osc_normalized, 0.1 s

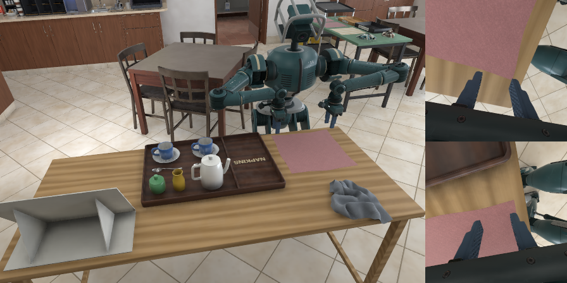R 267 -145 70, 0 1 -100, -100 3 0, 45. L 262 152 66, -1 0 -100, -100 -6 1, 44. Base. Camera 1500 -610 863, -83 9 -56, 13 99 -4

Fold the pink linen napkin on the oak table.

[-0.015, 0.001, -0.034, 0.011, -0.008, 0.013, 0.19, -0.010, -0.002, -0.027, 0.001, 0.000, -0.020, 0.19, 0.000, 0.000, 0.000]
